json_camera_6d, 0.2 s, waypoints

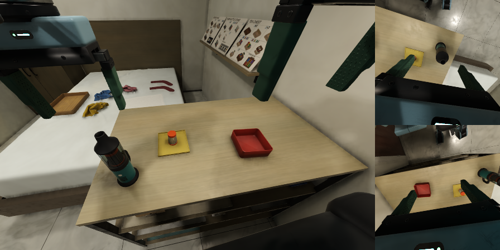R 149 -52 159, 0 74 67, -98 14 -16, 110. L -184 -34 224, 0 74 67, -98 15 -16, 110. Base. Camera 467, 0 -74 -67
{"right": {"position": [0.149, -0.052, 0.159], "rotation": [0.216, 0.656, -0.724, -0.976, 0.144, -0.161], "gripper": 0.110}, "left": {"position": [-0.184, -0.034, 0.224], "rotation": [0.218, 0.655, -0.724, -0.976, 0.146, -0.162], "gripper": 0.110}, "base": [0.000, 0.000, 0.000]}

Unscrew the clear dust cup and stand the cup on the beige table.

{"right": {"position": [0.149, -0.051, 0.158], "rotation": [0.216, 0.656, -0.723, -0.976, 0.145, -0.159], "gripper": 0.110}, "left": {"position": [-0.184, -0.033, 0.222], "rotation": [0.218, 0.656, -0.722, -0.976, 0.148, -0.160], "gripper": 0.110}, "base": [0.005, -0.002, -0.027]}
